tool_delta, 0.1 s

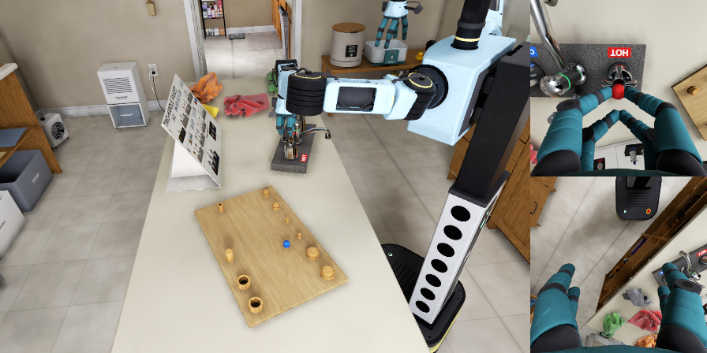R 451 398 1336, 0 100 0, -70 0 -71, 112, tips 19 -66 131, 19 66 131, -19 66 131, -19 -66 131. L 52 627 1088, 0 100 0, -23 0 -97, 12, tips 18 13 130, 19 -15 131, -19 -4 130, -19 6 130. Base. Camera 767, -2 61 80, 100 4 0

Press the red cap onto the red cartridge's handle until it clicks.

R500500500 L500501504500500500488t500485494i500523489m500522487r500479487 B500500500
